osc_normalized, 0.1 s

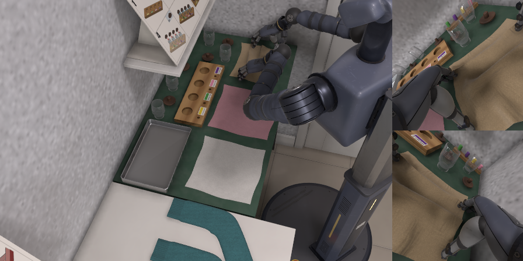R 686 -175 13, 1 1 -100, 78 63 2, 96, tips 16 -14 122, 21 103 125, 5 104 124, -12 104 122, -28 102 103. L 555 -9 12, 2 1 -100, -80 -60 -2, 96, tips 16 23 118, 21 -104 125, 4 -105 124, -13 -104 122, -28 -100 104. Base. Camera -476 882 1372, 54 -30 -79, -54 -84 -5

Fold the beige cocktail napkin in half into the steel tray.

[0.000, 0.000, 0.000, 0.000, 0.000, 0.000, -1.00, -0.006, 0.010, 0.002, -0.001, -0.008, 0.002, -0.001, -0.026, 0.005, -0.001, -0.023, -0.003, 0.000, -0.007, 0.007, 0.000, 0.000, 0.000, 0.000, 0.000, 0.000, -0.86, 0.000, 0.000, 0.000, 0.000, 0.000, 0.000, 0.000, 0.000, 0.000, 0.000, 0.000, 0.000, 0.000, 0.000, 0.000, 0.000, 0.000, 0.000]
